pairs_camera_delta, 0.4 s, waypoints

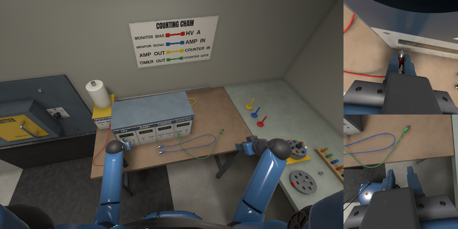R 345 154 749, -14 14 98, 97 -20 16, 28. L -274 192 890, -10 19 98, 98 -17 13, 13. Base. Head 0 52. Camera 876, -1 -62 -79

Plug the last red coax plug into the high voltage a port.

R: position x=+0 y=+0 z=+1 | L: position x=-3 y=-9 z=+7 rotation rx=+0.2 ry=+0.0 rz=+0.0 grip=-13 | base forward=+0 left=+0 turn_left=+0.0 | head pan=+0.0 tilt=+0.1
